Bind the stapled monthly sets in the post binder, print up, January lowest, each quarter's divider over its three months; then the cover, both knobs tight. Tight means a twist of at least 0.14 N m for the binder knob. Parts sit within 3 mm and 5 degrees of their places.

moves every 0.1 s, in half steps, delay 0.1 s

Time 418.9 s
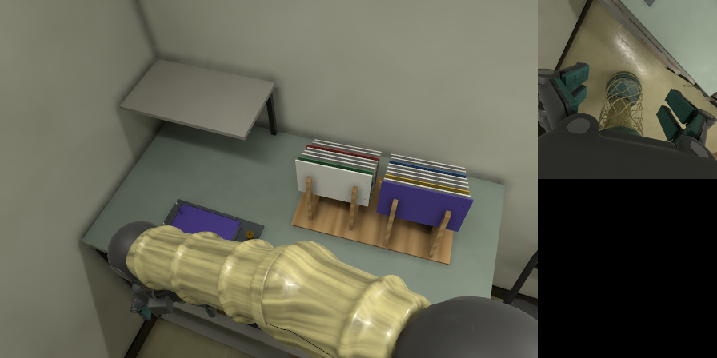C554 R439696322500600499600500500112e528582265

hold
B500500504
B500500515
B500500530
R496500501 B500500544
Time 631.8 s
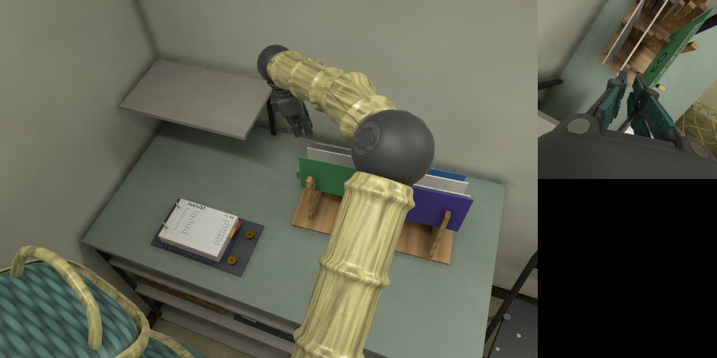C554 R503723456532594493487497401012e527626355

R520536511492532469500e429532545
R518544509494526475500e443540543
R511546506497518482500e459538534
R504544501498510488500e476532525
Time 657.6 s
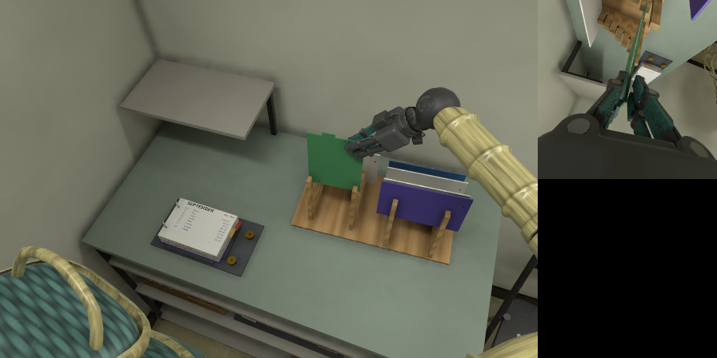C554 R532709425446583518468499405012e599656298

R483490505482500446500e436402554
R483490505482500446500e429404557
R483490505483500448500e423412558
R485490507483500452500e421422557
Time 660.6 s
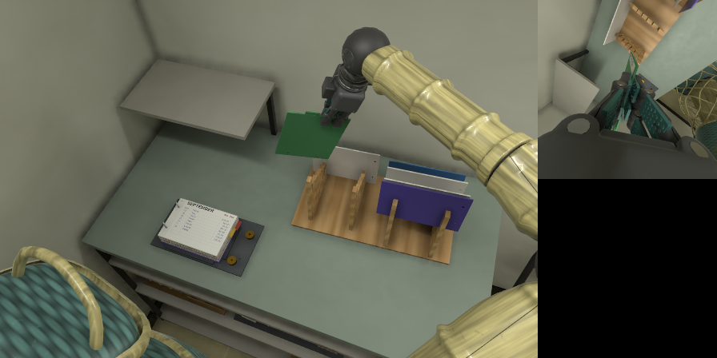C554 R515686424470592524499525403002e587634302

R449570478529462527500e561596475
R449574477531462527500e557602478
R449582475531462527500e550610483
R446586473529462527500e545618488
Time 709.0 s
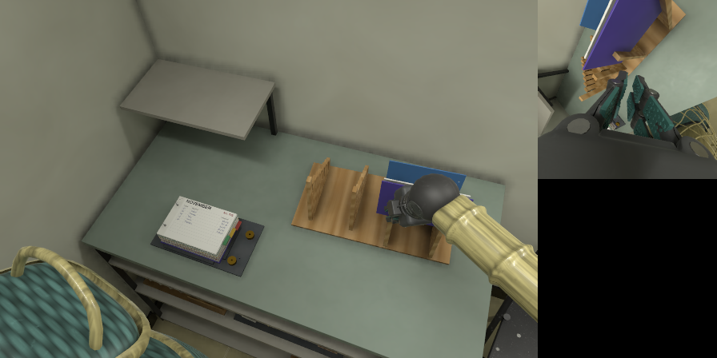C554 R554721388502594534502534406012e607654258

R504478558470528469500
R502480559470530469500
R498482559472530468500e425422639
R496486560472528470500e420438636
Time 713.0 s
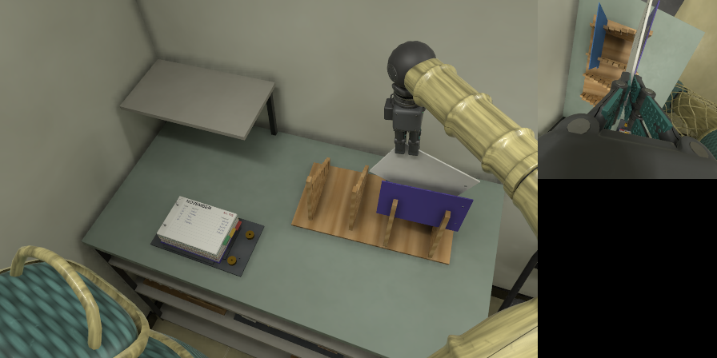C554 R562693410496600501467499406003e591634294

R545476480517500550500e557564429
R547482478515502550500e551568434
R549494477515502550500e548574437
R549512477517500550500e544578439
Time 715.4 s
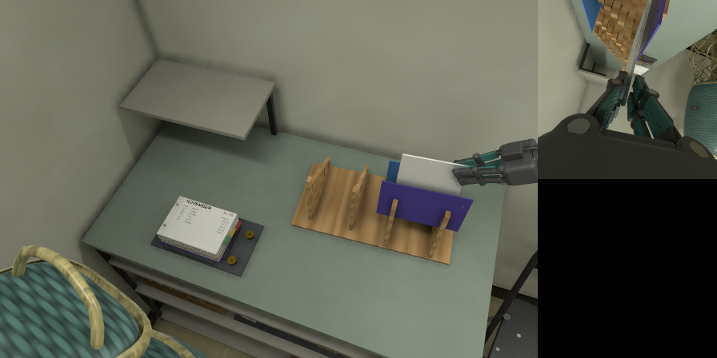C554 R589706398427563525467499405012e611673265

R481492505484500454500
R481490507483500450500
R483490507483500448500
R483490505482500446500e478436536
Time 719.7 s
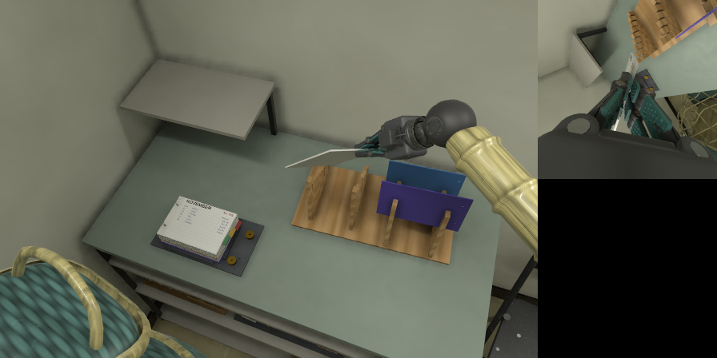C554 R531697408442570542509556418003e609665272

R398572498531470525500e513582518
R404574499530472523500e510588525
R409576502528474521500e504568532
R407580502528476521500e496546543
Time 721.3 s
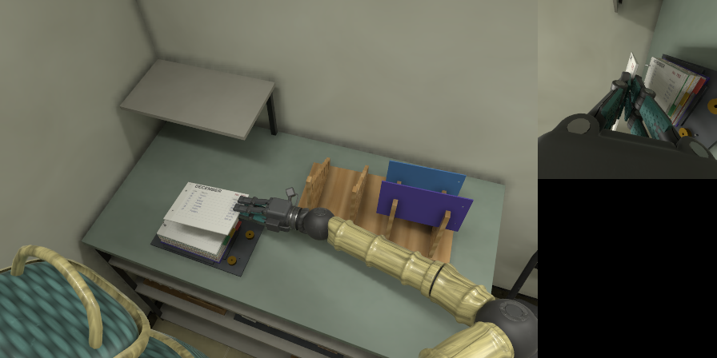C554 R451759417407506536502599490003e591731316

R445556508513502504500
R458552503511502504500
R470548503507502503500
R482540501504502501500
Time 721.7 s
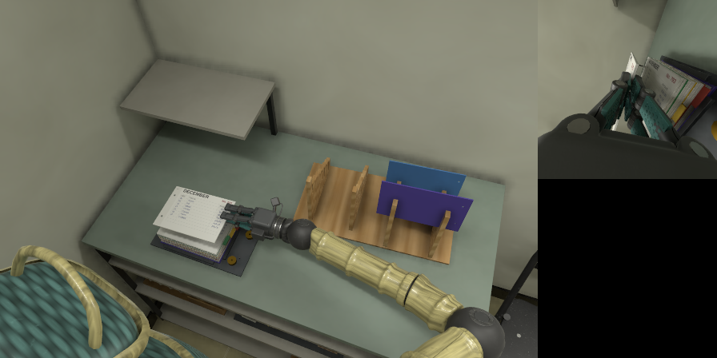C554 R441772419407501537500600498003e583747318

R490534502
R496520499
hold
hold
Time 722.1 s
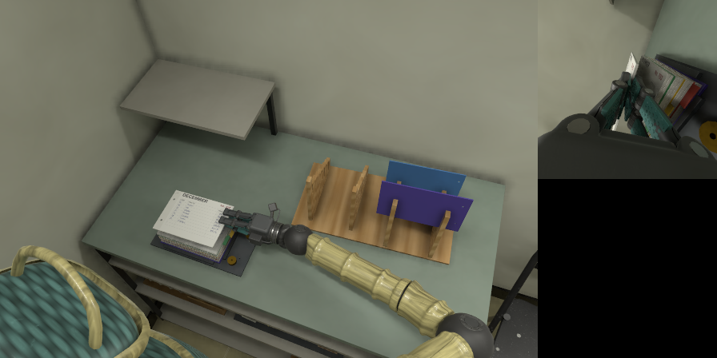C554 R440775419407501538500600499003e581752317

hold
R498500500
hold
R500504500
R500508500
R500508500
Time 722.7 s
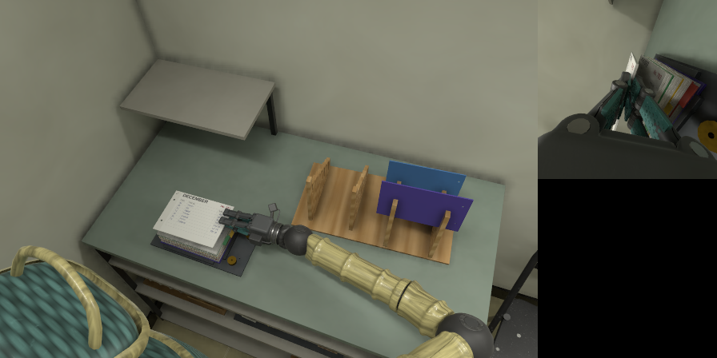C554 R440777419407501538500600499003e581752317

R500508500
R500510500
R498510498
R498506498500500498500
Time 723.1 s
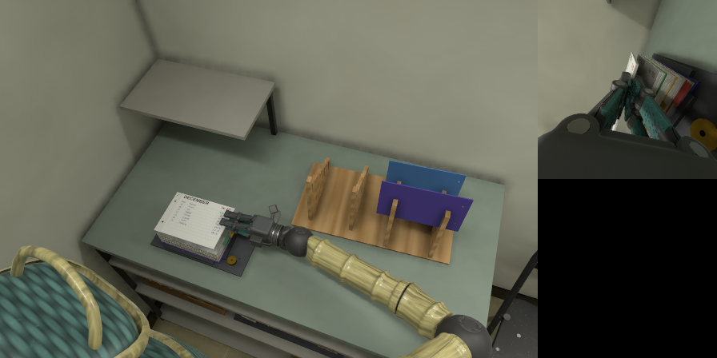C554 R440779419407501538500600499003e580754317

R498502498497500494500
R498498500496500491500
R498498500496500491500
R498498500497500494500
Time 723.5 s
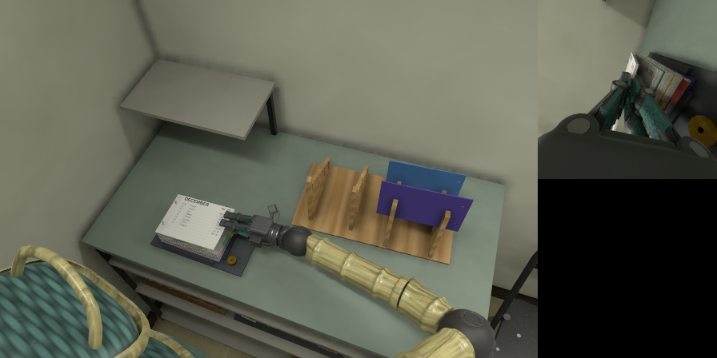C554 R440779419408507538506600497003e582747320

hold
hold
R500500500500500500510
R500500500500500500506
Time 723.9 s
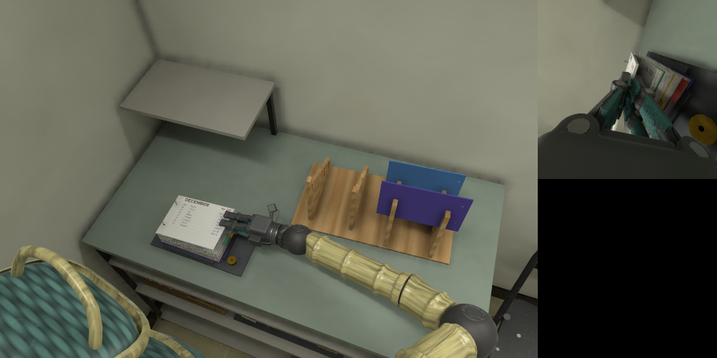C554 R440779419408508538507600496004e582746320

hold
hold
R506498497499500494500
R519496493495500485500
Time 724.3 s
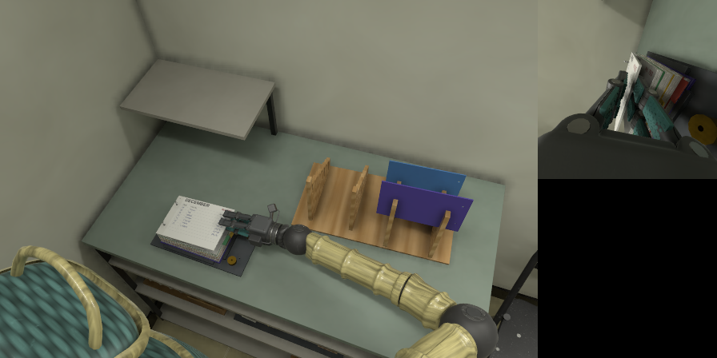C554 R441779418408510538509599495012e583744321

R532492488490500477500
R540484485489500473500e530368523
R549468479493500481500e535378502
R563444468495500497500e547424457
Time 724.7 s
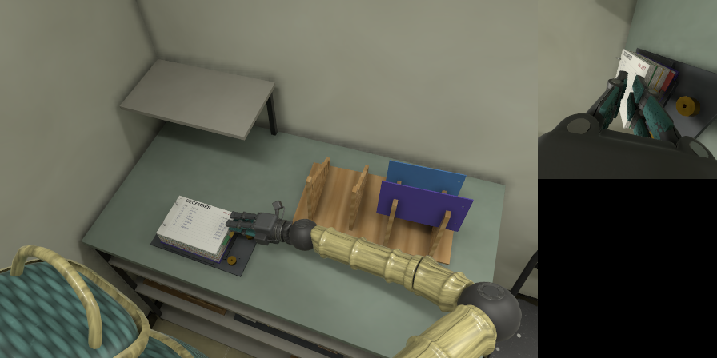C554 R449775415411527537524596489012e590719323

R578430458500502510500e558470415
R591434451503502518500e561506386
R596444446502502520500e556526370
R600452446502504520500e549524365
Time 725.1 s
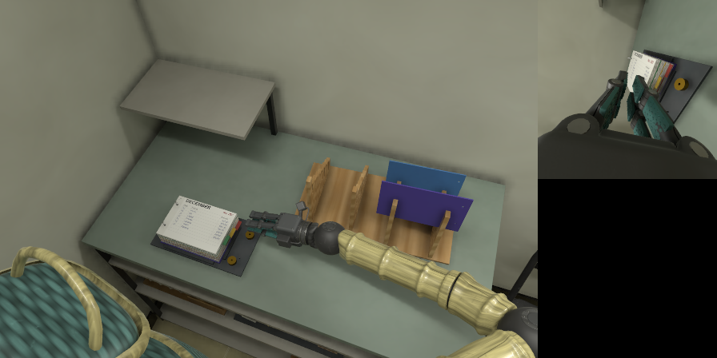C554 R471760403410516540512599489012e603718300

R602456445502506520500
R604458445499508518500
R604456445496508513500
R603454449494508509500
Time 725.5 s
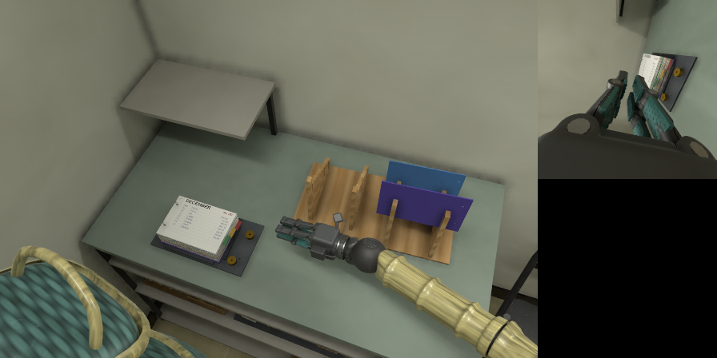C554 R494750391411507545501599487012e610716272

R601452452491510504500
R604448455487514496500
R597446461484514493500e507438391
R583452473484514489500e500452411
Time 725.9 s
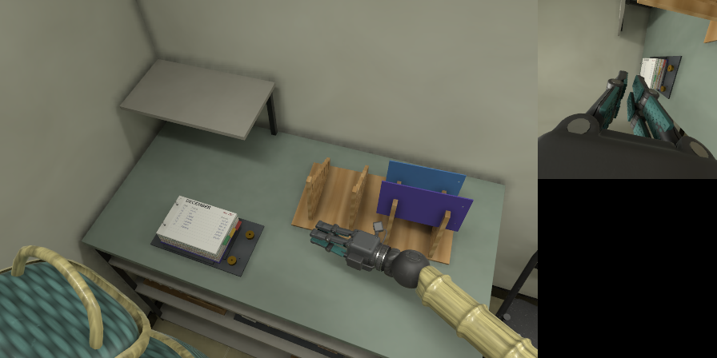C554 R513740382416513552501598478012e613703247

R568458482481514487500e498456429
R563458489481514485500e496458444
R556462494483512485500
R549464500483512483500
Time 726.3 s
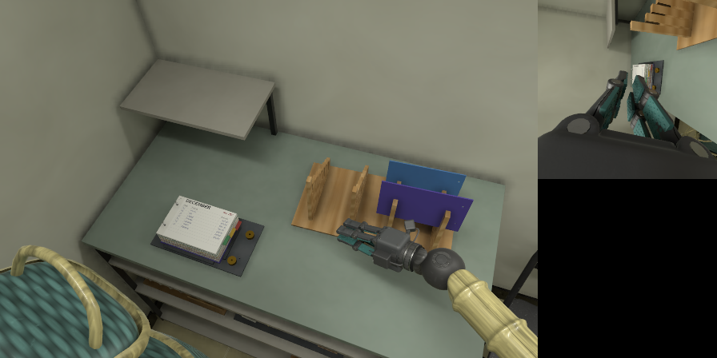C554 R527732378424529558509593465012e612694234

R547464502483514483500
R548464506480516481500
R549460516478518478500
R551456525475522476500
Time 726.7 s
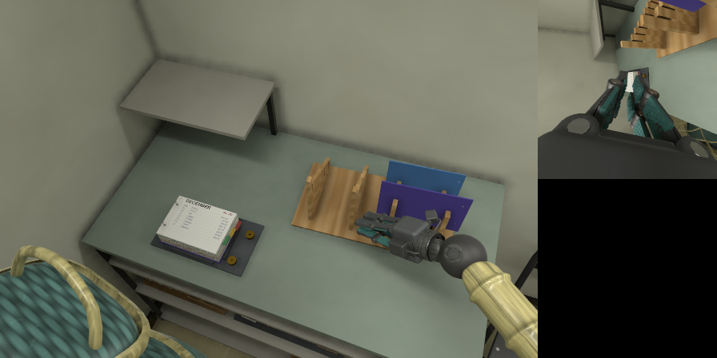C554 R538724380436548560517585450012e612687230

R552456542471526473500
R552458554468530469500
R548462567470532467500
R542468576470532467500e490412605
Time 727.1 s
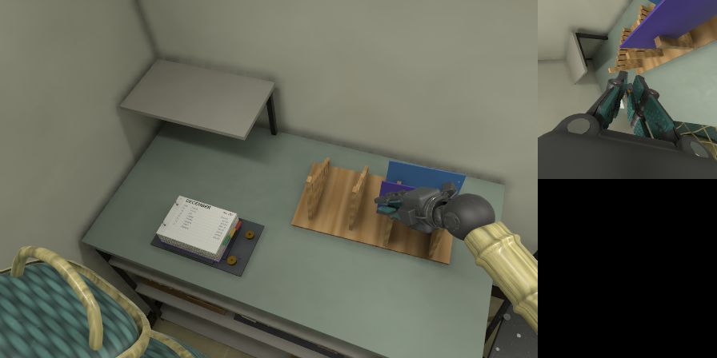C554 R552714392466575557520564426012e611672243

R535478581470534467500
R531486584470534469500
R525496583470534469500
R520506580470534469500e447416639
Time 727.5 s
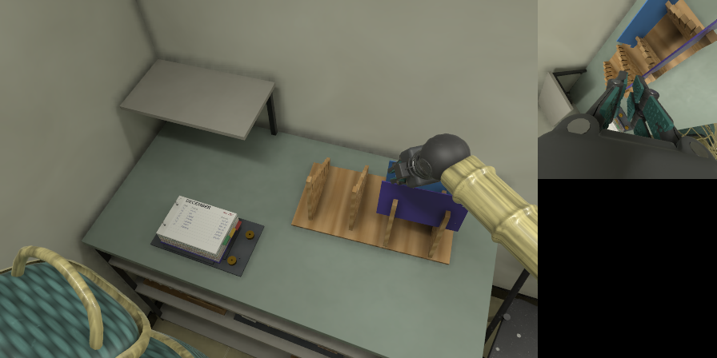C554 R559712407494590544513544411012e605652270

R516516578472534470500e440430641
R514524577472532470500e430440644
R511534575470532471500e419452650
R509544574468534471500e409470654
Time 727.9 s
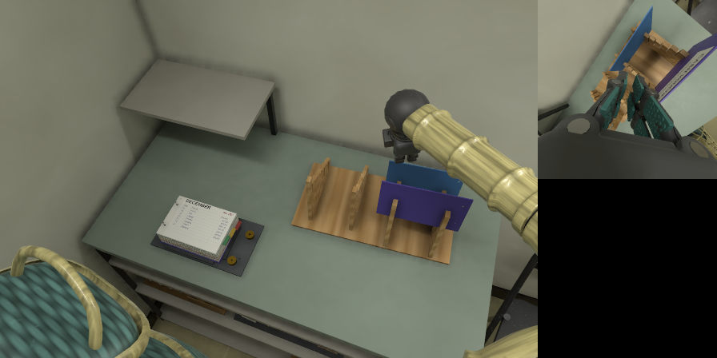C554 R563716424523595522497523403012e591639301

R507552572468536471500e404490655
R506558570471534473500e401510652
R503566560475530476500e410530634
R500570549478524480500e421544614
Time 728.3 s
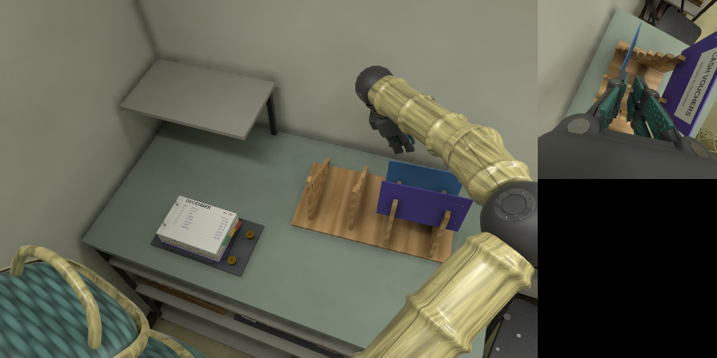C554 R566729440545589490472503404012e572640332

R498564533483518485500e442544583
R495552519490510492500e466536551
R495536507495504497500
hold
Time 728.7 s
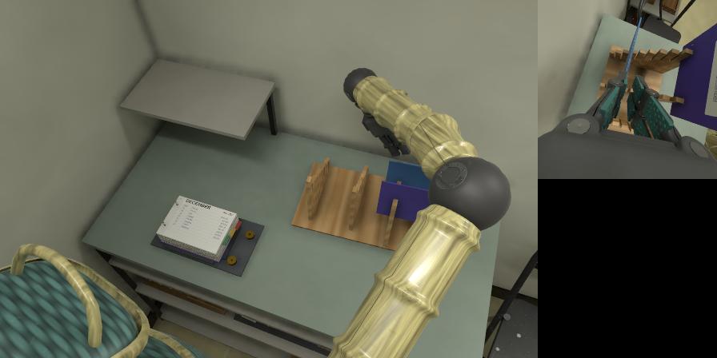C554 R566739444548585480465498406012e563648345

R496504501
hold
hold
hold
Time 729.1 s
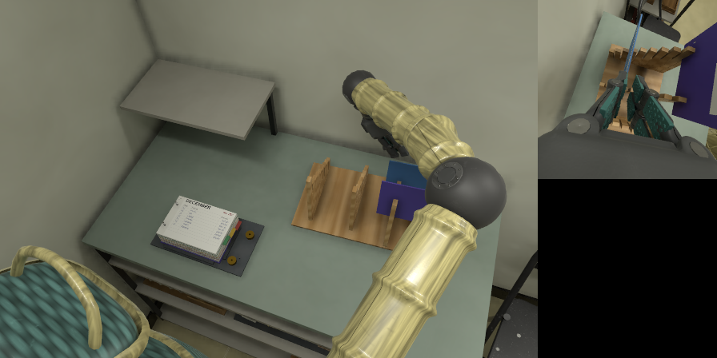C554 R566739444548585481465498406012e563648345

hold
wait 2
R502500498
hold
hold
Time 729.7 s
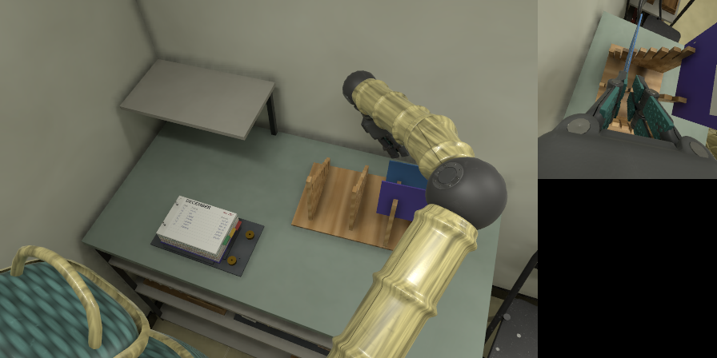C554 R566739444548585481465498406012e563648345

hold
R498502500
R498520502502498498500
R500540502
R500552502e504528509
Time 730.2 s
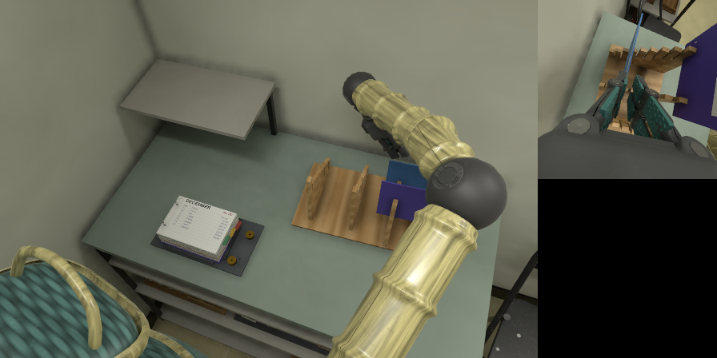C554 R566742444549585482466499406012e563649346

R500554502e506532509
R500550500e504530509
R500542498
R498524498
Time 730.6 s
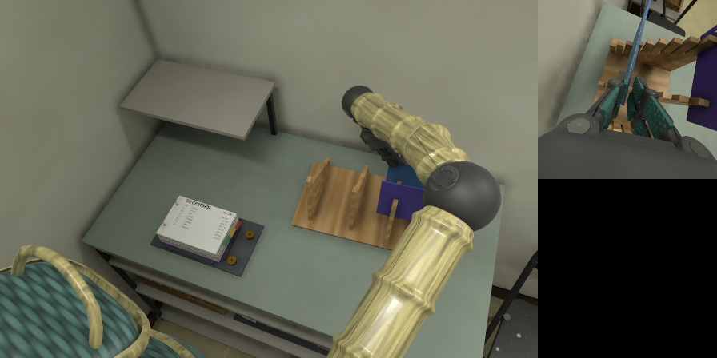C554 R566753444549585481466499406012e563656348

R498506500
hold
hold
R500498500500500500488
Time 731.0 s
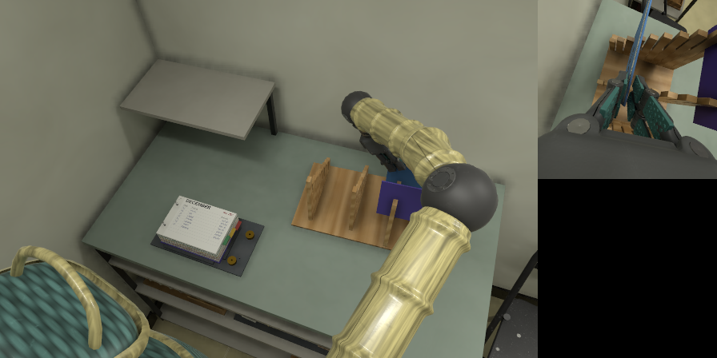C554 R566755444549585482466499406012e563656348

hold
hold
hold
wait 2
R504474497503500506500
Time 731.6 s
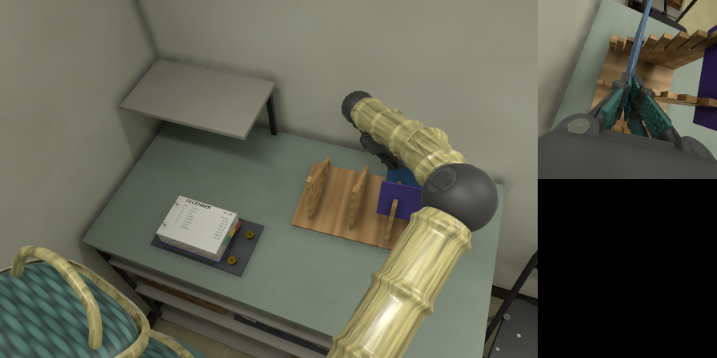C554 R566755444549585482466499406002e563656348

R509444496504500509500
R515412493505500515500e531464456
R517396491505500519500e537464447
R513388494509500527500e542464440
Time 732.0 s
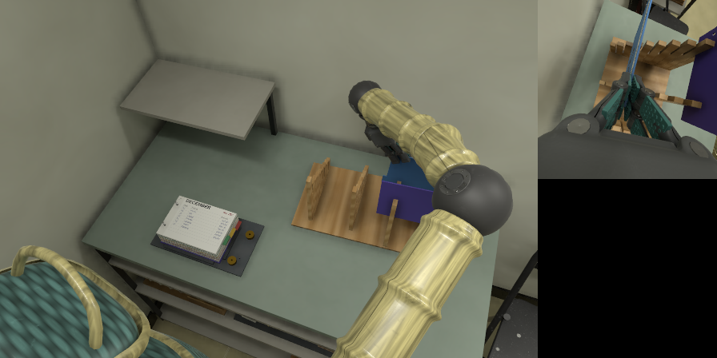C554 R569741443541590485466500406002e569649339

R507394495512500534500e544474439
R505410493514500542500e552492438
R506428491515500548500e556510437
R522448488517500550500e562528436
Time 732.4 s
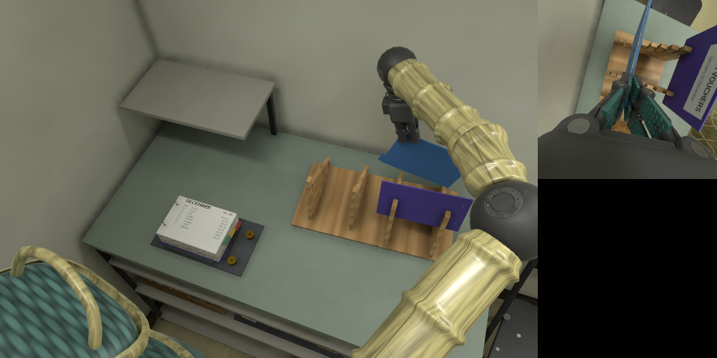C554 R570718442510599496467499406002e580646325

R538464483517500550500e564542436
R545474480517502550500e562550438
R545480480517502550500e555556444
R547496478517500550500e551566446
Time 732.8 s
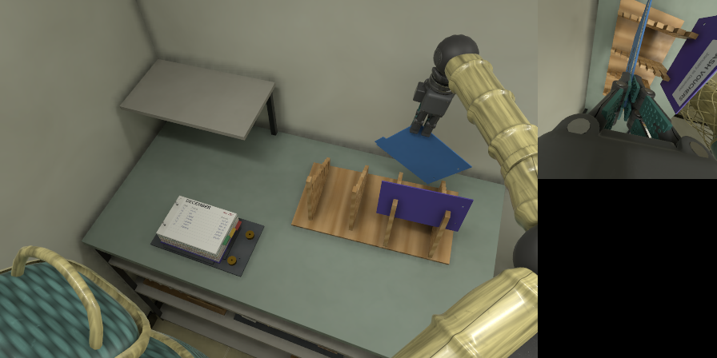C554 R578711438477597507467499406002e593656312

R550510475517500550500
R553520476517500550500
R551526477517500548500
R545534480514500544500
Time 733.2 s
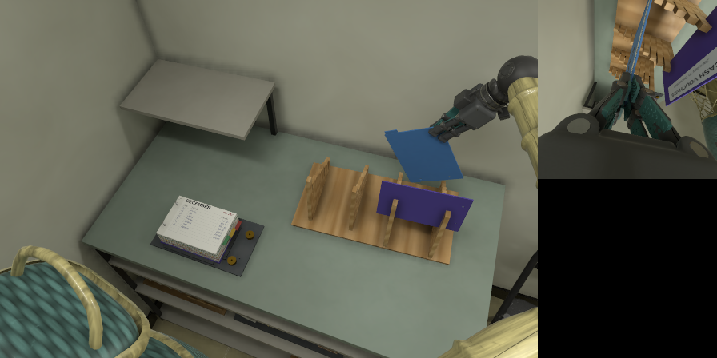C554 R591714432440577521467500406002e602671302

R540542483513500538500e518572487
R536542486512500532500e513568494
R532540488509500529500e507562495
R523534492505500519500
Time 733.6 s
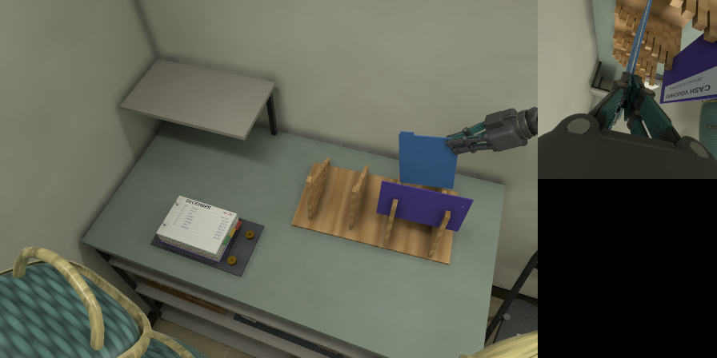C554 R599721429424559526467500405002e605686300

R509532496504500509500
R500518498501500504500
hold
hold
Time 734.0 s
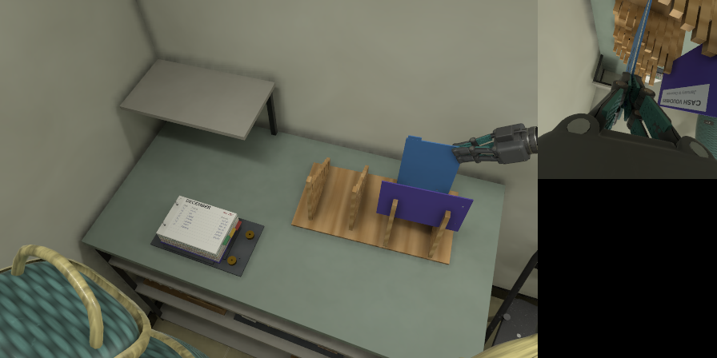C554 R601727428419552528467499405002e605689300

hold
hold
R496498501
hold
hold
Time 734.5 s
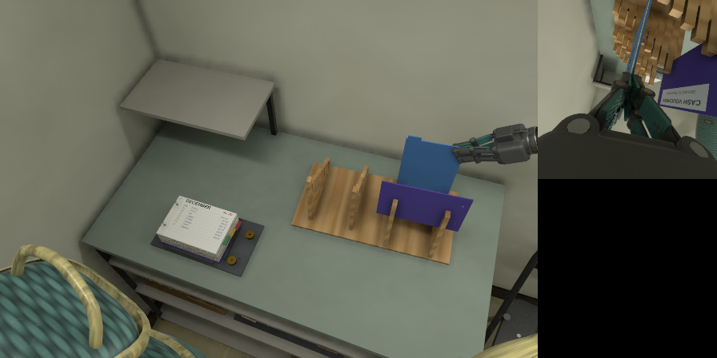C554 R601726428419553527467499405002e605689300

hold
R498498500500500500510
R498498500500500500506
hold
hold
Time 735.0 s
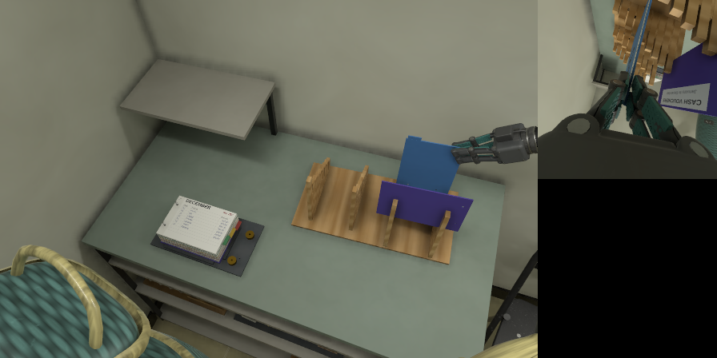C554 R601726429419553527467499405013e605689300

R496500501499500494500
R492498501495500483500
R489494504490500469500
R485490505486500458500
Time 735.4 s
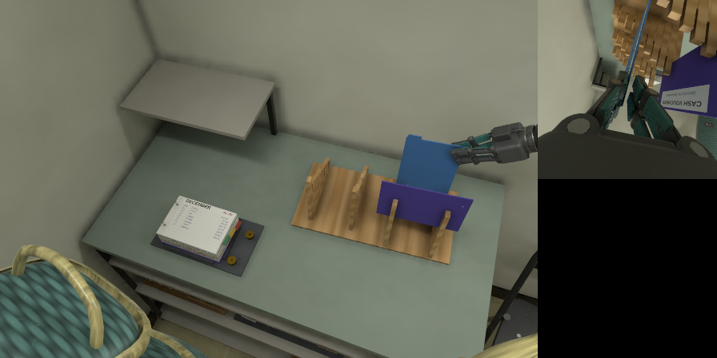C554 R600727429424560526467500406012e604684300

R483490505483500450500e489436508
R483490507483500448500e484436515
R483490507482500446500e479432520
R483490507482500446500e474430525
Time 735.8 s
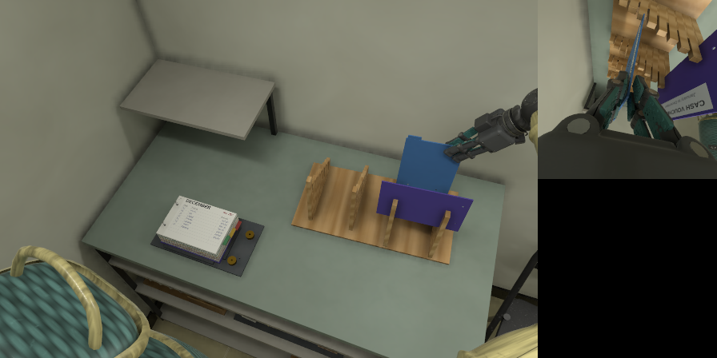C554 R597725430452586517467500406012e601670303

R483490505481500449500e469434532
R483488505483500450500e467440534
R485490505486500458500
R489494504489500470500
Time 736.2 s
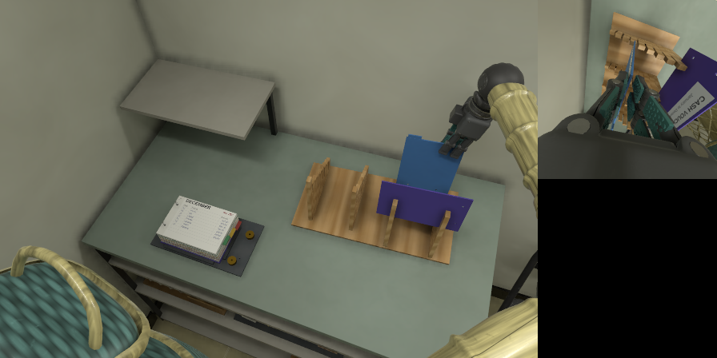C554 R593723431491599503467500406012e595657309

R494496503493500481500
hold
hold
hold
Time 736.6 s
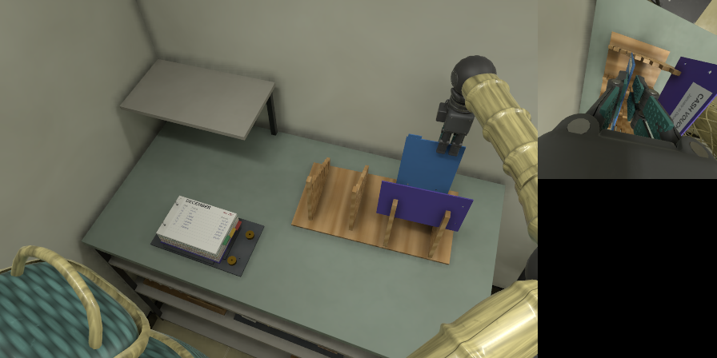C554 R593723432499600500467500406012e593654311

R498500500500500500488
hold
hold
R498498498
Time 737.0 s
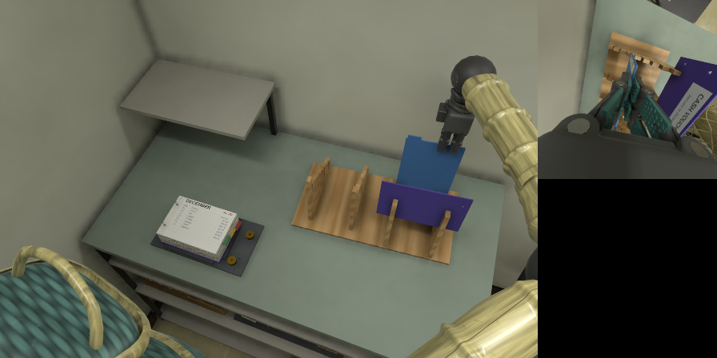C554 R593723432499600500467500406002e592654312

hold
hold
R498472500
R500440502e492478501
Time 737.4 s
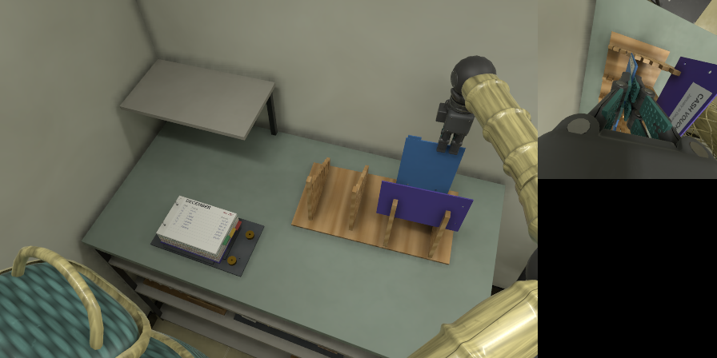C554 R593723431499600500467499406002e592653311

R499410506e487470504
R497394507e481464507
R491390504502498502500e484462499
R479402498509492505500e497470482
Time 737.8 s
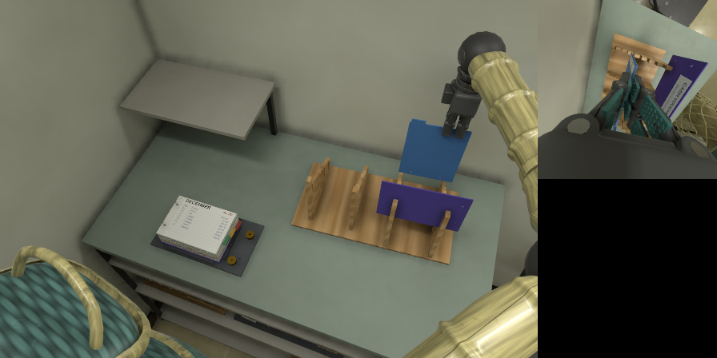C554 R593703433499600500467500406002e589646312

R451446488520482511500
R423492479532474519500
R410518473537472524500
R406524472537470524500e555554419
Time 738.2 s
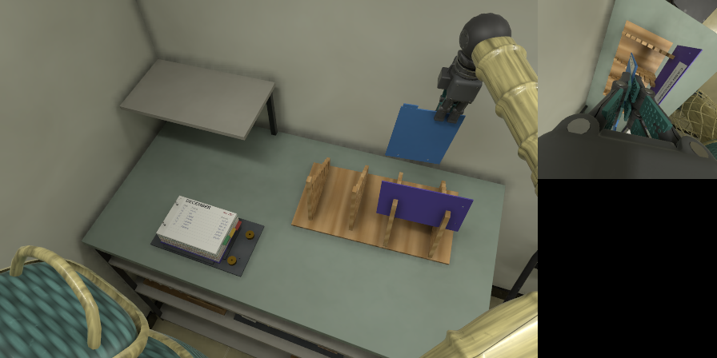C554 R580694430488598517480515403002e596647297

R402528475537468524500e550566428
R400530475537468526500
R398530475535468526500
R396532474535466524500
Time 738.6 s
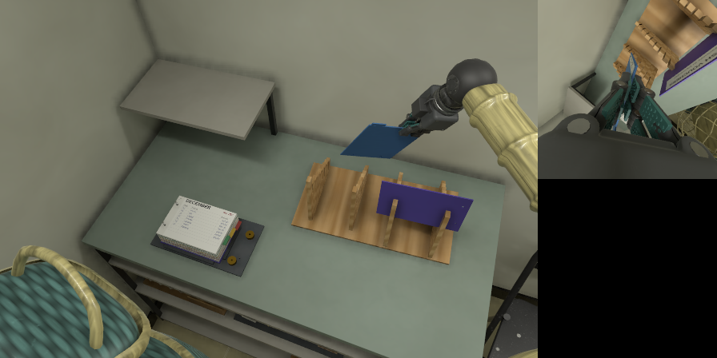C554 R559700424466586538498539408002e605660284

R394538474535466524500e528576463
R392542474535468526500e524584473
R390548475535468526500e519582480
R390552475535470524500e513580492
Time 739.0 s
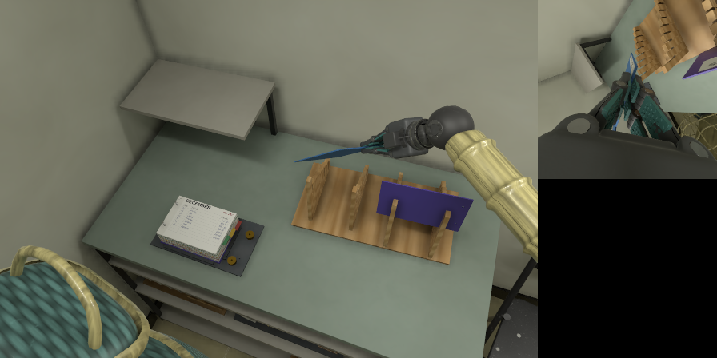C554 R533709418439564547511565425002e610675278

R392558476532472523500e510586498
R397560478532472523500e504578509
R399564479530474521500e499558518
R397568482530476519500e495552531
